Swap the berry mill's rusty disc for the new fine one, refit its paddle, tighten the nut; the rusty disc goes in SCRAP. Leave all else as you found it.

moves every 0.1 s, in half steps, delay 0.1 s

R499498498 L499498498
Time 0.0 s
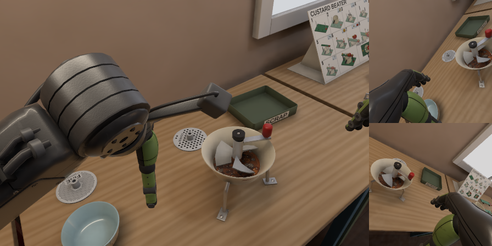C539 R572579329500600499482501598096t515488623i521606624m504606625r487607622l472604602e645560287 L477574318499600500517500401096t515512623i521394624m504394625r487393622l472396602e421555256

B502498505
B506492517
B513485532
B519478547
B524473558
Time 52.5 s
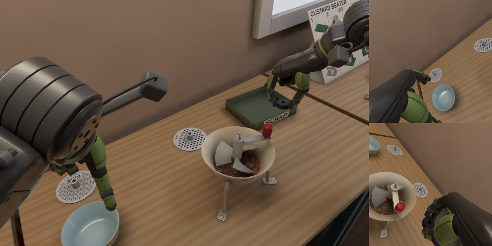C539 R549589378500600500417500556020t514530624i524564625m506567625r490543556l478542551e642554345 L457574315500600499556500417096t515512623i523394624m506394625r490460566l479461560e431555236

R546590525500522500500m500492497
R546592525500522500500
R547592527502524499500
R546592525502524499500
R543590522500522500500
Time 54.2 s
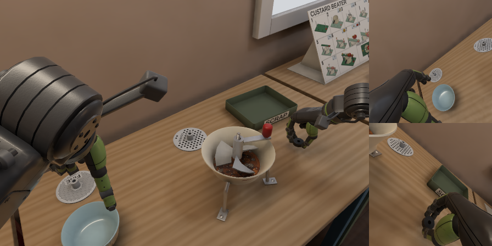C539 R571634391500600500445500583021t514530624i524565626m506567625r490543556l478542551e653571338 L457574315500600499556500417096t515512623i523394624m506394625r490460566l479461560e431555236

hold
R501500497
R501508497
R501520497499500503500
R499528498
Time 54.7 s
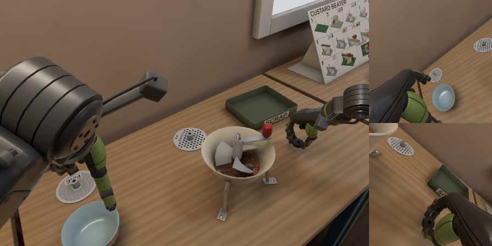C539 R571635391499600500445500583021t514530624i524565626m506567625r490543556l478542551e653571338 L456574315500600499556500417096t515512623i523394624m506394625r490460566l479461560e431555236

R499530498499500503500t503514496i498493498
R499522498
R501512497
hold
hold
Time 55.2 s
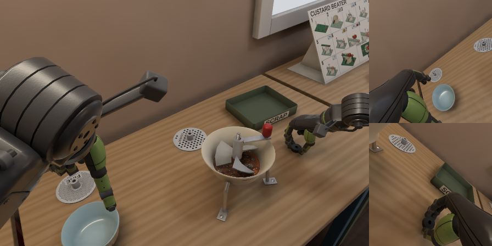C539 R571640391497600500445499583021t515530624i523564625m506566625r490543556l478542551e652572339 L457574315500600499556500417096t515512623i523394624m506394625r490460566l479461560e431555236

hold
R501506497499498498500t501507498i500497499m500496499 L513500509t500489501i500515501m500512500
R501506497499496498500t500501500i500500501m500500501 L530504522500502500500
R501506497500496500500t500498500i500502500m500502500 L552508538500506500500t500486501i501512500m500512500
R501502497t500496500i500504500m500504500 L570508549500506500500t500488500i501511500m500512500
R501490497t500491500i500509499m500509499r500499502l500499501 L580510556500506500500t500488500i500512500m500512500
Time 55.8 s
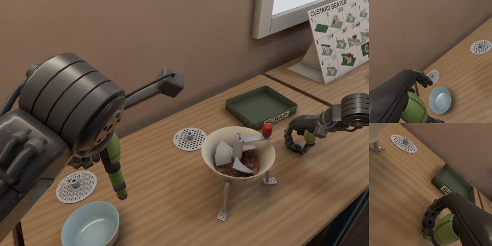C539 R571641391498600500443499582023t515528624i523566626m506568626r490543556l478542551e652572339 L463575320500600499554500416078t515500624i523410625m506406625r490460566l479461560e433554242

R501474497t500490500r500496503l500500503 L580510556502508499500t500489500i500512500m500512500
R499450498500502500500t500494500i500505500m500503500r500499505l500499504 L582510555502508499500t500489500i500505500m500511500e541488572
R498430496t500498500i500501500r500499503 L581510553502508499500t500497500i500504500m500505500e547486571
R500420496501502497500r500501505l501498505 L579510554502508499500t500497500m500504500e551490569
R498418496500502496500l501498503 L580512556500506500500t500501500i500501500m500501500
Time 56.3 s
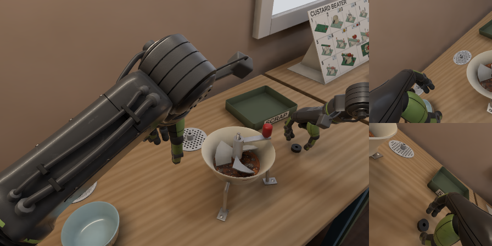C539 R571632391498600499443499582041t515519624i524574625m506575625r490541560l478541555e654572337 L485578336500600500548500412046t515484625i524423626m506423625r490460566l479461560e444551263

R498436496r500501503l501499503 L580510556502506499500t501487498i499506499m500507498r500500498l500500498
R498460496r500500502 L580510556502508499500t500497500i500501500m501500500r500500499l500500499
R498480496502502499500l500500501 L579510554502508499500t501487498i500506499m500505499r500500499l500500499
Rr500499501l500500501 L578512552502508499500t499504501i501497501m500497501r500500501l500500501
R499496498500500500500r500499501 L569518546502506499500i500497500e563502542
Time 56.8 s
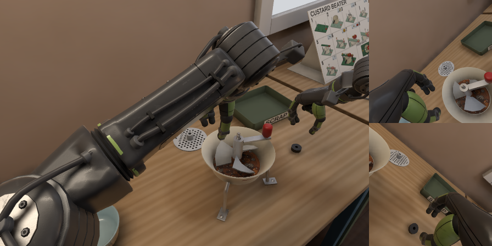C539 R571618391500600500445500583040t515519624i523574625m506575625r490541565l479539559e654570337 L508582352500600499542500409034t516477624i523428625m506427625r490460565l479461559e461551281

L554522537502506499500t499507501e553494529
L531520521502506499500e531490515
L513518505e511494504
L502510499
hold
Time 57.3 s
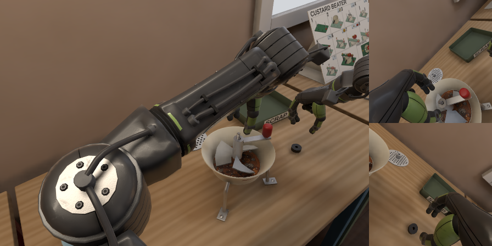C539 R571617391500600500445500583040t515519624i523574625m506575625r490540566l479539560e654570337 L521588361500600500537500407041t515481625i524425625m506425625r490460566l478461560e471550287

hold
hold
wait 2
L498496495
L498494495
hold
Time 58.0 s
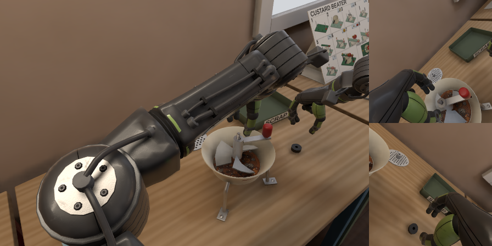C539 R571618391500600500445500583040t515519624i523574625m506575625r490540566l479539560e654570337 L520588361500600500537500407042t515481625i524425625m506425625r490460566l478461560e471550287

hold
L500498496
L500500496t500494500i500504500m500505500
L501518497t500493500
L501540497500496500500i500504500m500505500
L501548497t500495500i500504500m500505500
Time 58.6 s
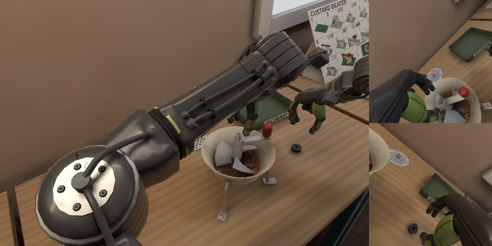C539 R571618391500600500445500583040t515519624i523574625m506575625r490540566l479539560e654570337 L520590361500600500537500407034t515477625i523428625m506429625r490460566l478461560e471551287

L501546497501496502500t500495500i500504500m500505500
L501534497t500495500i500504500m500505500
L501520497t500495500i500504500m500505500
L500508496t500495500i500504500m500501500
Lt500495500i500504501
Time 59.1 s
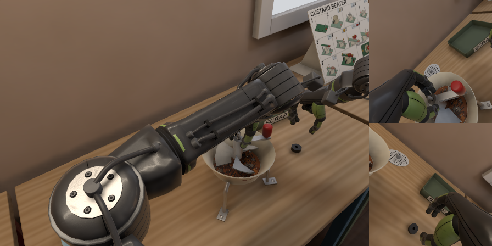C539 R571618391500600500445500583040t515519624i523574625m506575625r490540566l479539560e654570337 L521600361499600500540500408021t515470625i523433625m506435626r490460566l478461560e471556289

Lt500500499i500504500
L499498498t500497499i500501500m500503499
Lt501490497i499504498m500507498r500500498l501500498
Lt502483495i499506498m500509497r500500497
Li499506498r500500497l501500497
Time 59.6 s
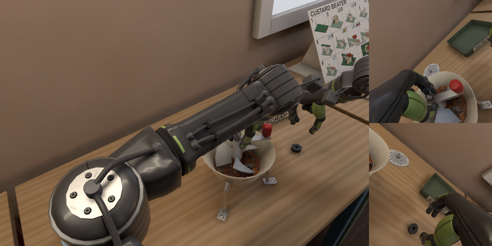C539 R571618391500600500445500583040t515519624i523574625m506575625r490540566l479539560e654570337 L521601361500600500540500408017t515468624i524437626m506435626r490460566l479461559e470556289

L499492498500502500500t501484495i499506498r500500497
L499482498500504500500r500500497l501500497
L499462498502506499500i499507498m500509497r500500497
L498442496502508499500t501483494r500500497l500499498e503466492
L500426496500510500500m500509496r500499497l500500498e507446486
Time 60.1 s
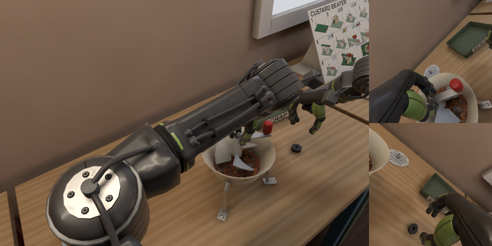C539 R571618391500600500445500583040t515519624i523574625m506575625r490540566l479539560e654570337 L521597361500600500537500407015t515467624i524437625m506435626r490460561l479461555e470555288

L500416496500512500500l500500498e510440482
L498414496500512500500r500499498l500499498e513438481
L497416497499510498500e513446481
L481428493501510497500e498466481
L460446489501510497500r500499499l500499499
